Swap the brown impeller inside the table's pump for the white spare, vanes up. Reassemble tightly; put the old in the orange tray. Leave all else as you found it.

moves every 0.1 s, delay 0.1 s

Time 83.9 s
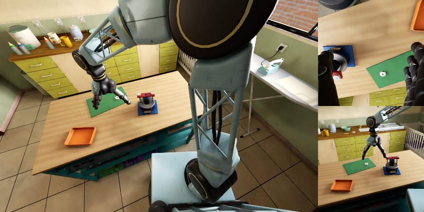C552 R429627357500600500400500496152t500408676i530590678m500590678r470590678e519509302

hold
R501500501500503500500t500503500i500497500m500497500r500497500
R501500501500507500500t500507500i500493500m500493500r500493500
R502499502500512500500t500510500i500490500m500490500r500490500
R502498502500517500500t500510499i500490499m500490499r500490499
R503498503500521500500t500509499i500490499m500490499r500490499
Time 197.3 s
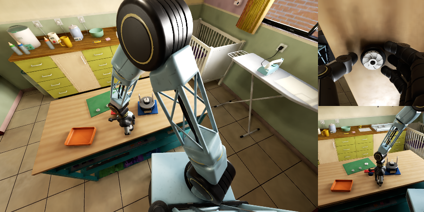C552 R443689347500600500488500599066t500458675i530537677m500548678r470537677e496522315

Rt500498501m500498500
R500499500i500502500m500497500
R500494500m500497500
R500486500m500497500
R500475500m500497500
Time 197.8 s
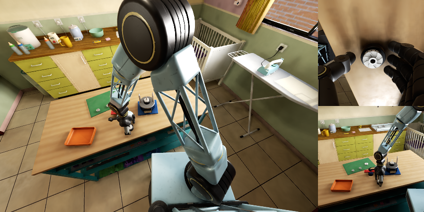C552 R443687347500600500488500599067t500455676i530543678m500545678r470542678e497521314

R500465500
R502455502
R504449506
R507447512
R511448517
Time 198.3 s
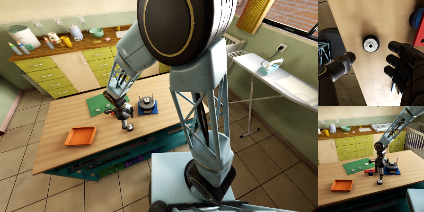C552 R444666348500600500488500599065t500455676i530543678m500543678r470542678e508513305

R515452525
R520458531
R523466538
R525473542
R527481545
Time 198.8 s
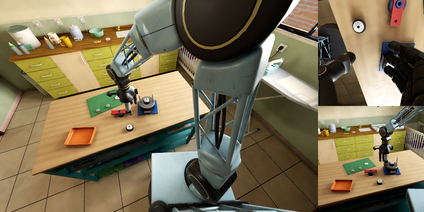C552 R453644364499600500487500599065t500455676i530543678m500543678r470542678e521507299

R529487548
R529494548
R528499546
R525502541
R521504534
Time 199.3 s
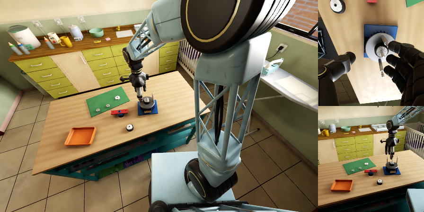C552 R467639388500600499488501599065t500455676i530543678m500543678r470542678e524509306

R515504524
R510503515
R505501507
hold
hold
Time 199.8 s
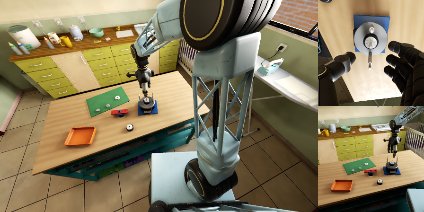C552 R473641397500600500488500599065t500455676i530543678m500543678r470542678e525511313

hold
R500506500
R499513501
R499523501
R500531501
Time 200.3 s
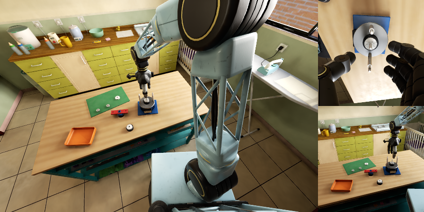C552 R473644397500600500488500599065t500455676i530543678m500543678r470542678e524512314

R501540500
R500544500
R500540500
R500531500t500502500i500498500m500498500r500498500
R500520499t500505500i500495500m500495500r500496500
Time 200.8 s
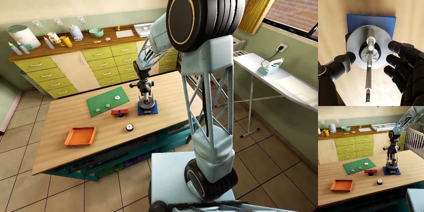C552 R473664397500600500488500599065t500455676i530543678m500543678r470542678e520518323

R500512499t500506499i500497500m500497500
R500506500t500501500i500499500m500499500r500499500
Rt500503500i500498500m500498500r500498500
Rt500501500r500499500
Rt500501500r500498500
Rt500499500i500496500m500495500r500495500
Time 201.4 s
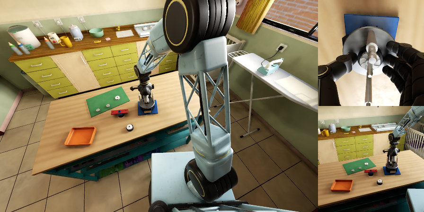C552 R473669397500600500488500599056t500459676i530538678m500539678r470538678e518520327

Ri500495500m500495500r500495500
Ri500495500m500495500r500495500
Ri500495500m500494500r500495500
Ri500495500m500500499r500495500
Ri500495500r500495500
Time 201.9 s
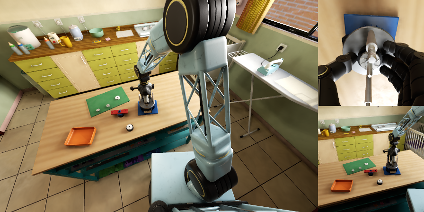C552 R473669397500600500488500599052t500458676i530532678m500534679r470531678e518520326

Ri500495500m500501500r500495500
Ri500495500r500495500
Ri500495500r500495500
Ri500495500r500495500
Ri500495500r500495500
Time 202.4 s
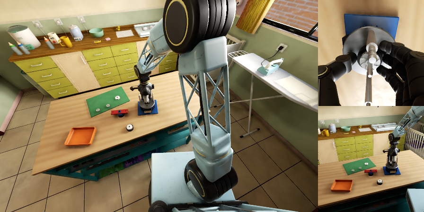C552 R473669397500600500488500599054t500458676i530524678m500535678r470524678e518520326

Ri500495500r500495500
Ri500495500r500495500
Ri500495500r500495500
Ri500495500r500498500
Ri500495500r500500499
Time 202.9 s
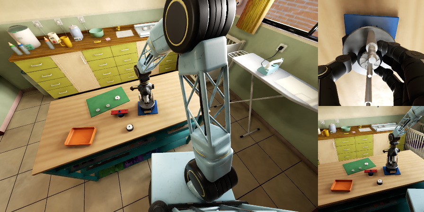C552 R473669397500600500488500599054t500458676i530517678m500535678r470518679e518520326

Rt500505499i500498499m500497499r500497499
Rt500514497i500494497m500492498r500491497
Rt500523494i500490495m500488497r500487495
Rt500524493i500489495m500488497r500486495
Rt500519496i500492497m500490498r500489496
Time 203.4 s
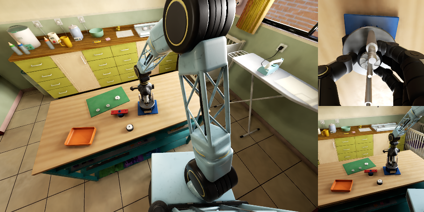C552 R473669397500600500488500599049t500461675i530515677m500533678r470516678e518520326

Rt500516497i500493498m500491498r500490497
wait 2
R500499500
R500498500
R500495500
R500492500t500518496m500490498r500489496
R500487500t500520495i500491497m500489498r500488496
R500483500t500523494i500490496m500487497r500487495
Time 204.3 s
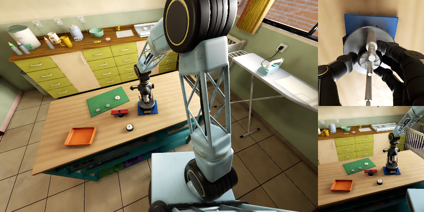C552 R473668397500600500488500599049t500461676i530515678m500533678r470516678e518519326

R500479500t500524494i500489496r500486495
R501479500t500524493
R501480500
R500480500
R500476499
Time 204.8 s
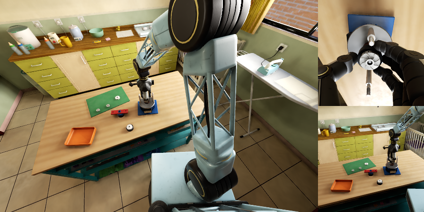C552 R473659397500600500488500599049t500461676i530514678m500533678r470516678e521516321

R500472499
R500470500
R500471500t500521495i500492497m500488497r500487495
R501477500t500523493i500490496m500486496r500486494
R501484500
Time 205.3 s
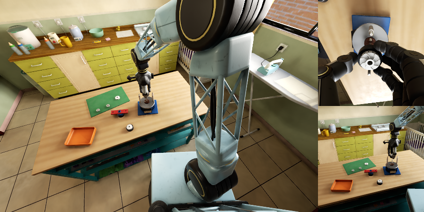C552 R473645397500600500488500599049t500461675i530514678m500533678r470516678e524512314

R500492500
Rm500487497
R500500500
hold
hold
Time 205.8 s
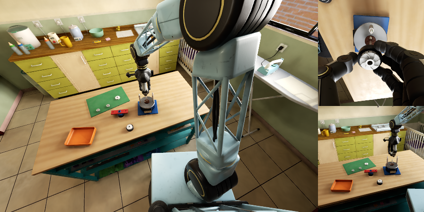C552 R473640397500600500488500599048t500461675i530514678m500533678r470516678e525511312

hold
R498498505
R495497510
R490496519
R485496527
R481497536t500518496i500493498m500489498r500489496
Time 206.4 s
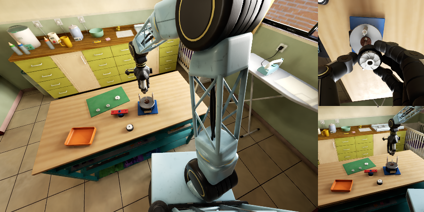C552 R470639403500600500488500599048t500461675i530514678m500533678r470516678e523513316

R478500541t500516496i500494498m500490498r500490496
R476505544
R476511544t500518496i500492497m500489497r500488496
R477519543t500521494i500491496m500487496r500487495
R478526540t500523493i500490496m500486496r500486494
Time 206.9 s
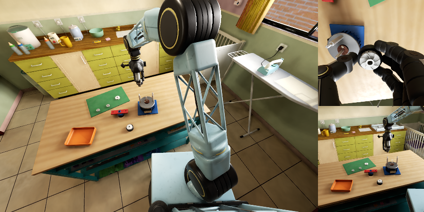C552 R458642424500600499488501599049t500461675i530515678m500533678r470516678e515524332

R481533535
R483539530
R487544523r500486495
R490548517
R494550511
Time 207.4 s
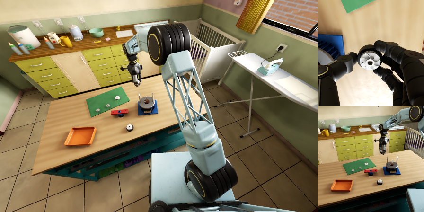C552 R449661440500600499488501599048t500461675i530514677m500533678r470516678e505543349

R497550507
R499546503
R500539501
R501529499
R501520499
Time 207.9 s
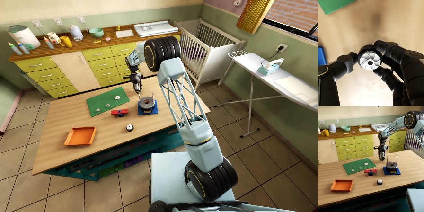C552 R448684443500600499488501599048t500461675i530514677m500533678r470516678e500555358

R501513500t500521495i500492497m500488497r500487495
R500508500t500516496i500495498m500490497r500489496
hold
Ri500494498m500490498
Rr500490496
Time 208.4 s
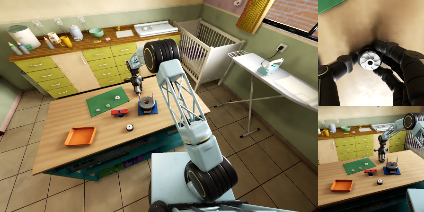C552 R448690443500600500488500599049t500461675i530515678m500533678r470516678e499558360

hold
Rt500512497i500495498m500492498r500492497
Rt500504499i500498499m500497499r500497499
Rt500499500i500501500m500501500r500501500
hold
Ri500501500m500501500r500501500
Rt500499500i500502500m500501500r500501500
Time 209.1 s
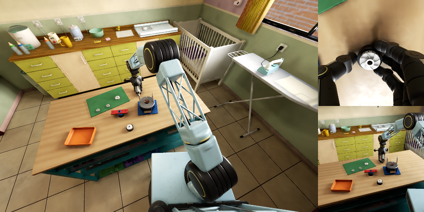C552 R448690443500600500488500599052t500459675i530516678m500535678r470518678e499558360

Rt500497500i500504500m500503500r500503500
Rt500493500i500510500m500507500r500510500
Rt500490500i500519500m500510500r500518499
Ri500521500r500519499
Rt500495500i500516500m500504500r500515500
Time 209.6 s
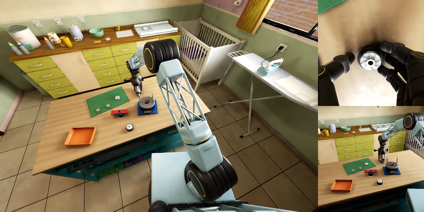C552 R448690443500600500488500599068t500452675i530530678m500543678r470531678e499558360

Rt500499500i500510500m500501500r500509500
Rt500501500m500499500
Rt500502500m500498500r500502500
Rt500503500
Rt500503500
R500499500t500503500
Rt500503500
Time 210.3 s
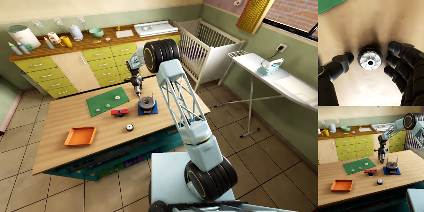C552 R448690443500600500488500599068t500452676i530543678m500543678r470542678e499558360

Rt500503500
R500499500
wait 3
R501495500
R501489500
R500482500
R500478500e506491496
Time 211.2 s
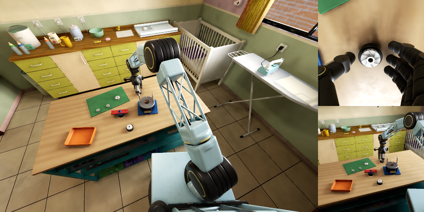C552 R448686443500600500488500599065t500455676i530543678m500543678r470542678e500557359

R500481500
R501487500
R499493500
hold
hold
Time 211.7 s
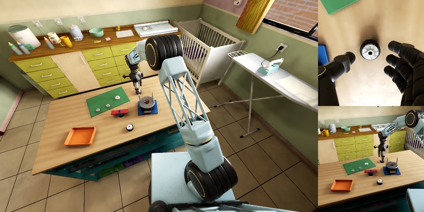C552 R448679443500600500488500599065t500455676i530543678m500543678r470542678e502553357

hold
Rt500498501i500504501m500502501r500505501
Rt500486504i500521502m500514503r500522502
Rt500469504i500547499m500530503r500547499
Rt500460500i500565486m500540500r500564486
Ri500556478m500533497r500556479
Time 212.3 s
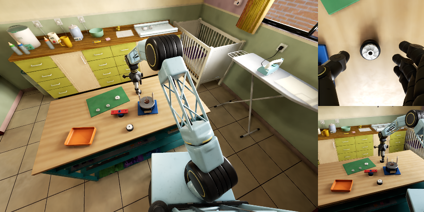C552 R448679443500600500488500599107t500435680i530577680m500565682r470578680e502553357

Ri500527486r500529485
Rt500489497i500514489r500515488
Ri500508493r500505495
Rt500496499r500509492
R500499500t500502500m500497500r500507494
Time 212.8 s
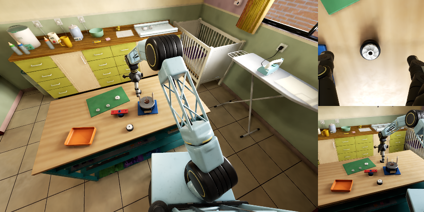C552 R448679443500600500488500599152t500408676i530622658m500590679r470618663e502553357

R500497500t500507500m500493500
R500495500t500510499i500501500m500490499
R501493499t500510499m500490499r500501499
R501491499t500509499m500490499
R501489499t500508500m500490500
